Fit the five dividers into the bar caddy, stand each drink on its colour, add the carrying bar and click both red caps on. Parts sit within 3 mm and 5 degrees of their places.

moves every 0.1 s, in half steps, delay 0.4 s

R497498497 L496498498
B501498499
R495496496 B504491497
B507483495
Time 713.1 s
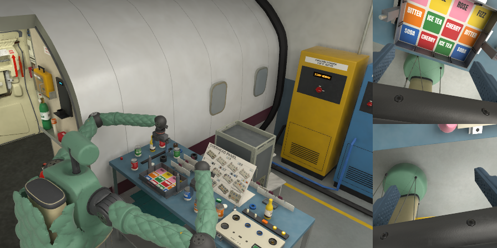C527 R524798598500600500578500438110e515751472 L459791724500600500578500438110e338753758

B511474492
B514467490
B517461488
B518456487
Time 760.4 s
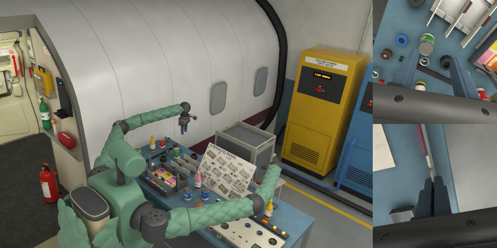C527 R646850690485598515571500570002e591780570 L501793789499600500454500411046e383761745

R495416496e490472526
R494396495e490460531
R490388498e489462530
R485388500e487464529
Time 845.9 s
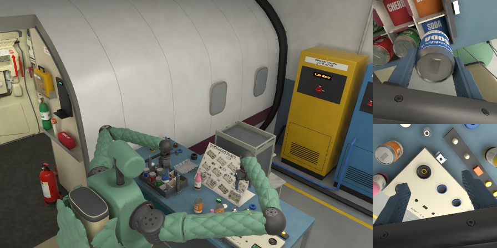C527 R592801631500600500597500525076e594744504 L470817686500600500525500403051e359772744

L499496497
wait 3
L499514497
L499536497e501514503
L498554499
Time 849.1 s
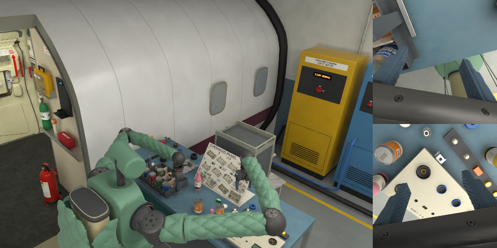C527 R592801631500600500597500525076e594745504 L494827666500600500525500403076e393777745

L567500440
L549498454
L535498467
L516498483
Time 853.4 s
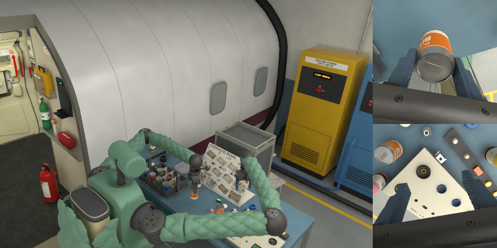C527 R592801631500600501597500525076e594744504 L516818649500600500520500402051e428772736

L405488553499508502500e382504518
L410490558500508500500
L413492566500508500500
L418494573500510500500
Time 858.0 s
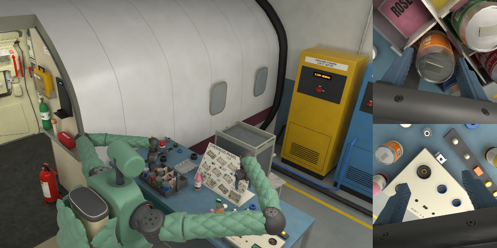C527 R591801631500600500597500525076e594745504 L445842736500600500486500401061e319781731

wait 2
L501474498
L501452503
L506436520500498500500
L515432544e528484515
L529448566500496500500e547488522
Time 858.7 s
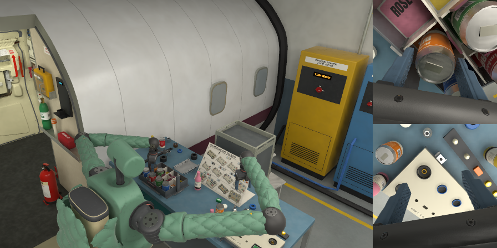C527 R591801631500600500597500525076e594745504 L445842736500600500486500401060e319781731

L540466582500496500516e558494527
L546482587500496500500
L547486585502496501500
L548486588502494501500
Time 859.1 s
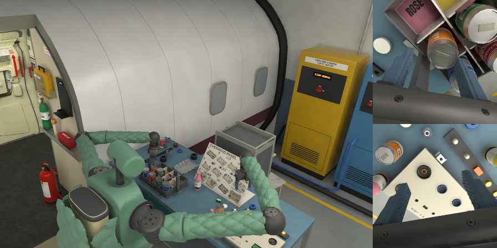C527 R591801631500600500597500525076e594745504 L447830742500600500487500401060e320778732

L543490588
L537494592503496499500
L527496594503496499500e562498518
L515496597503496499500
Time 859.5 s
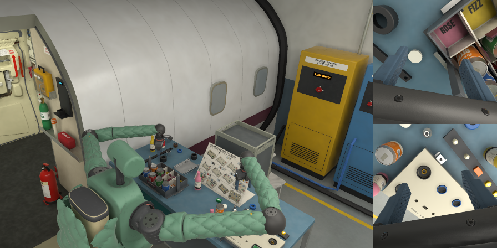C527 R592801632500600500597500525076e594745504 L456825761500600499490499400076e332777737

L504496597502494501500
L492498600
L481498599503496499500
L469498596503494499500e538498509
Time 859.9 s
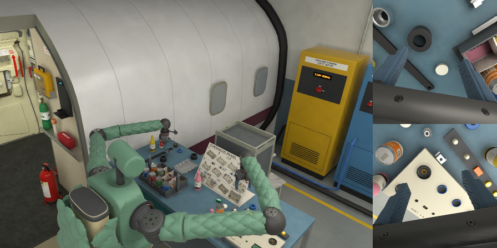C527 R591801631500600500597500525076e594745504 L464824782500600499494499400076e344777741

L465498592
L462498593502496501500
L462502593502494501500
L464504589
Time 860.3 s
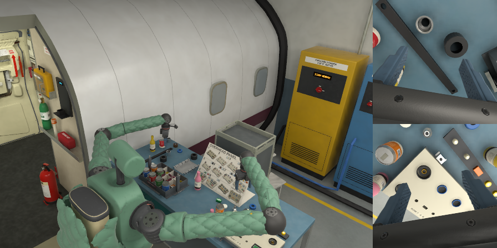C527 R592801632500600500597500525076e594744504 L463824804500600499497499400076e352777743

L468506584503496499500e560502508
L479510565e562500509
L488510545502498501500
L494506522
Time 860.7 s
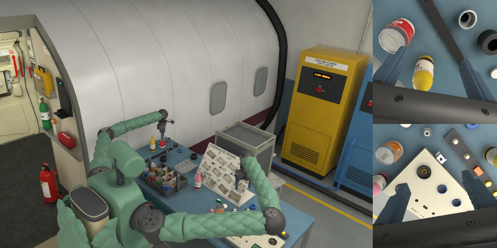C527 R591801631500600500597500525076e594745504 L456825824500600499501499400076e357777744

hold
hold
hold
L506512496
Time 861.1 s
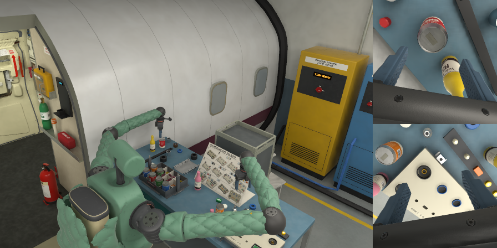C527 R591801631500600500597500525076e594745503 L451828840500600499503499400076e365777745

L515530496
L517546497
L514552498
L509544495
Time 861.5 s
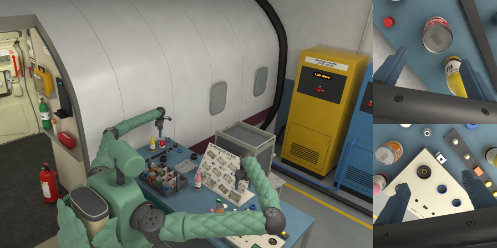C527 R591801631500600500597500525076e594744503 L451828841500600500503500400076e366777745

L504528495
L500514496
L500504496
hold
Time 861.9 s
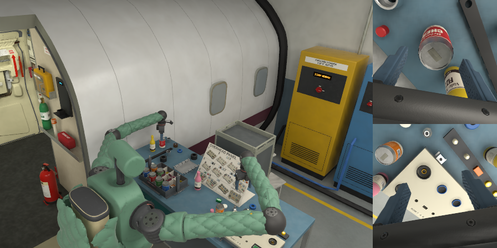C527 R592801632500600500597500525076e594745504 L454838841500600500503500400076e369781745

L499496497500500500469
L499496497
hold
hold
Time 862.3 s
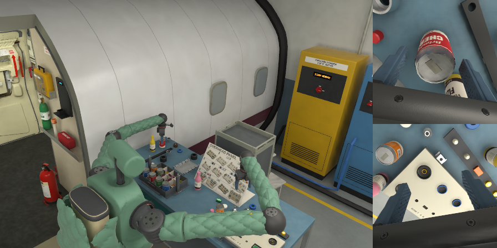C527 R591801631500600500597500525076e594744503 L454843841500600500503500400076e369783745

hold
hold
L500494496500500500492
hold
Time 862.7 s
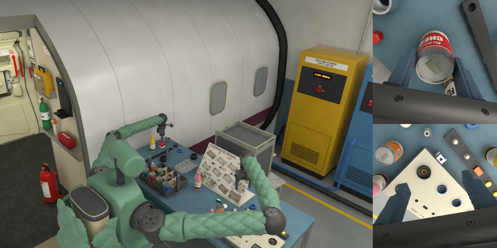C527 R592801631500600500597500525076e594744504 L454843841500600500503500400051e369783745

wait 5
L500492496
hold
hold
hold
L499472497
L500446496e522480499
L501418489e521466503
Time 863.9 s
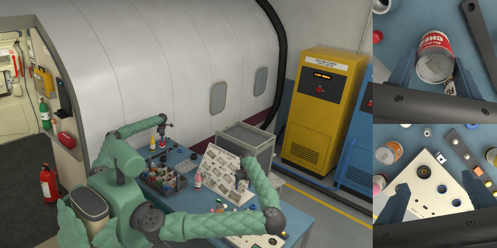C527 R591801631500600500597500525076e594744503 L454843840500600500503500400051e369783745

L502400477
L505406452
L509422427
L508444409
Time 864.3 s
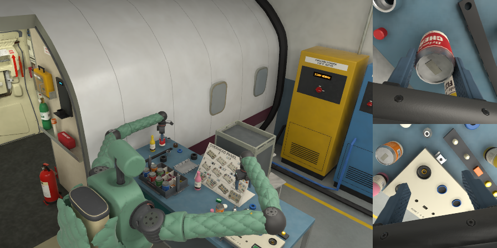C527 R591801632500600500597500525076e594744503 L454836840500600500503500400051e369781745

L511458399500502500500
L513468394e469496495
L514474392e472494494
L511482393
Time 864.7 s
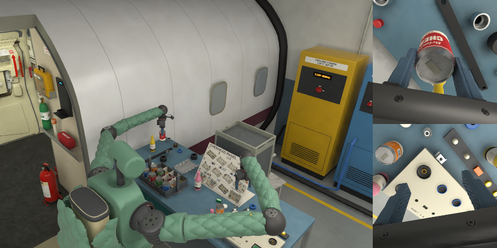C527 R591801631500600500597500525076e594745503 L456818829500600500503500400051e362774744

L513488389
L514490392498502499500
L513492389
L512494391
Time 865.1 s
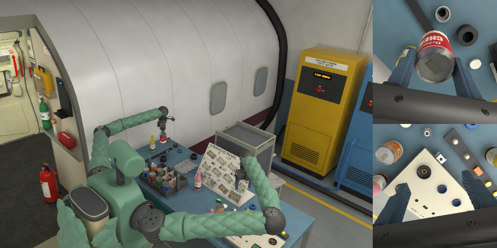C527 R591801631500600500597500525076e594744504 L459812806500600501502501400051e350772742

L514496388e498498499
L514498388
L513498389497502501500
L512500391
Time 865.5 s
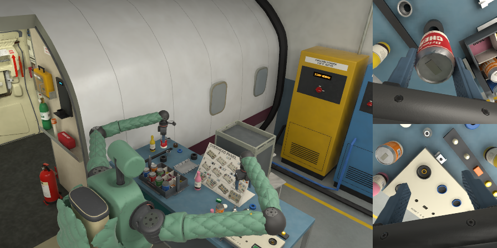C527 R591801631500600500597500525076e594745504 L461810783500600501502501400051e343773741

L513500389
L514502388
L514502392500502500500e525502507
L513504389e527500508
